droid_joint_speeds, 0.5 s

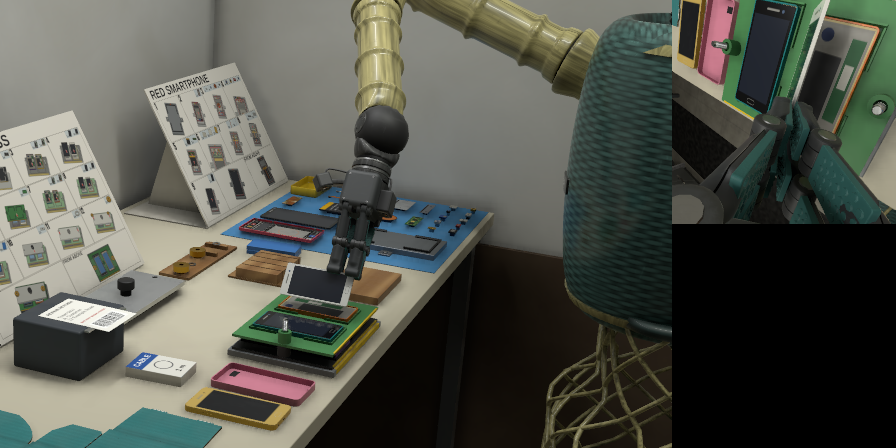R joints 113 16 63 123 75 31 -50, 540 224 915, 13 56 -82, -18 -80 -57, 2. Torso joints 594. Base. Camera 373 1862 1494, 11 -95 -30, -99 -13 7

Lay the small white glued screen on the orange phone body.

[-0.06, -0.01, -0.03, -0.01, -0.12, 0.00, 0.07, 1.00, 0.000, 0.000, 0.000, 0.000]
